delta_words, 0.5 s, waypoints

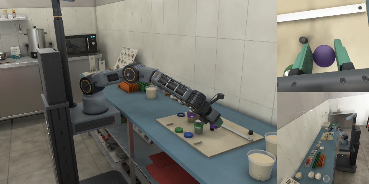R 355 501 1070, 60 73 33, 49 -1 -87, 43. Base. Camera 1390, -1 30 95, 100 4 0

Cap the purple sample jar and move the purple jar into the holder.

R left 45 up 30 away 80 ccw 19 close 10 B500500500
